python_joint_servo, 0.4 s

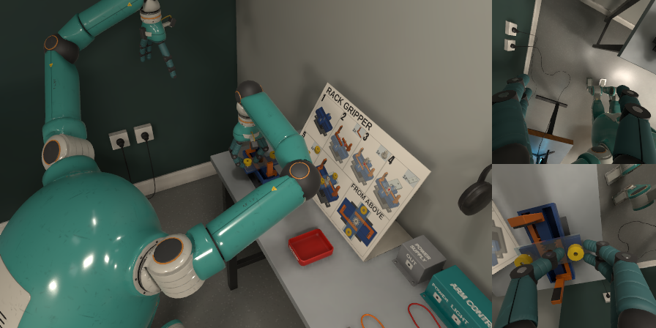R joints 133 45 -72 88 103 -99 -77, 523 -15 88, -1 0 -100, -87 48 1, 27, tips 0 -23 146, 12 22 147, -12 22 147. L joints 170 87 -103 82 -63 115 -59, 491 360 270, 0 0 -100, 0 -100 0, 126, tips 0 75 145, 12 -74 147, -12 -74 147. Torso joints 268. Base. Camera -137 -699 946, 51 53 -68, 72 -69 0
right.servo_j([2.322, 0.784, -1.258, 1.541, 1.799, -1.723, -1.336])
right.gripper.move(0.027)
right.move_thumb(0.000, -0.023, 0.146)
right.move_index(0.012, 0.022, 0.147)
right.move_middle(-0.012, 0.022, 0.147)
left.servo_j([2.960, 1.522, -1.805, 1.437, -1.106, 2.010, -1.036])
left.gripper.move(0.126)
left.move_thumb(0.000, 0.075, 0.145)
left.move_index(0.012, -0.074, 0.147)
left.move_middle(-0.012, -0.074, 0.147)
torso.move(0.268)
base.move(0.000, 0.000, 0.000)

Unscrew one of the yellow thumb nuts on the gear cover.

right.servo_j([2.361, 0.805, -1.316, 1.559, 1.834, -1.678, -0.447])
right.gripper.move(0.028)
right.move_index(0.012, 0.021, 0.147)
left.servo_j([2.962, 1.521, -1.804, 1.436, -1.106, 2.012, -1.036])
